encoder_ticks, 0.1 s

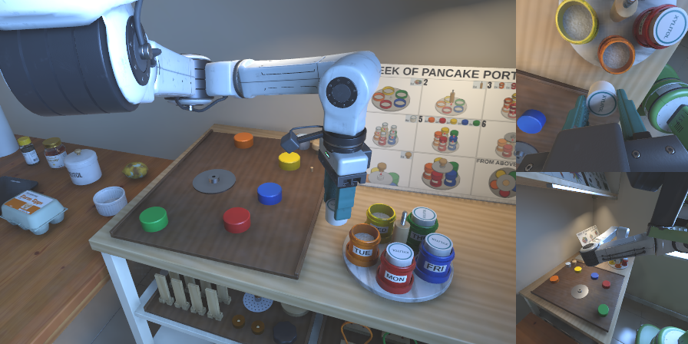R joints -21 68 92 121 -70 -99 -39, 586 -230 122, 0 1 -100, -86 -50 0, 41. Torso joints 507. Base. Camera 51 -287 531, 79 31 -54, 33 -94 -5
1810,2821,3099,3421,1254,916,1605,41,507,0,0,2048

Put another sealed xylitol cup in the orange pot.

1892,2815,3077,3368,1260,918,1583,35,506,0,0,2048
